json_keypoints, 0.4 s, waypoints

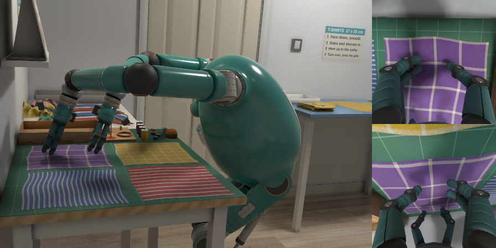R 505 272 33, 33 19 -92, -33 94 8, 49, tips 0 -34 145, 12 33 146, -12 33 146. L 640 310 33, 34 19 -92, 32 -94 -7, 50, tips 0 35 145, 12 -32 147, -12 -32 147. Base. Camera 205 1540 412, 0 -98 -22, -100 -1 6
{"right": {"points": [465.5, 248.8, 143.4, 516.9, 238.9, 29.9, 494.0, 304.3, 35.1], "thumb": [0.0, -33.7, 145.2], "index": [11.5, 32.8, 146.2], "middle": [-11.5, 32.8, 146.2]}, "left": {"points": [599.9, 287.4, 143.6, 651.5, 276.6, 30.2, 629.0, 342.7, 35.3], "thumb": [0.0, 34.7, 145.5], "index": [11.5, -32.4, 146.7], "middle": [-11.5, -32.4, 146.7]}, "base": [0.0, 0.0, 0.000]}

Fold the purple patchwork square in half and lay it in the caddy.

{"right": {"points": [465.6, 248.7, 131.4, 517.1, 238.5, 18.0, 494.1, 304.5, 23.3], "thumb": [0.0, -34.0, 145.2], "index": [11.5, 33.2, 146.2], "middle": [-11.5, 33.2, 146.2]}, "left": {"points": [599.4, 288.2, 131.0, 651.0, 277.3, 17.6, 628.4, 343.5, 22.7], "thumb": [0.0, 34.6, 145.5], "index": [11.5, -32.8, 146.8], "middle": [-11.5, -32.8, 146.8]}, "base": [-0.1, -0.1, 0.000]}
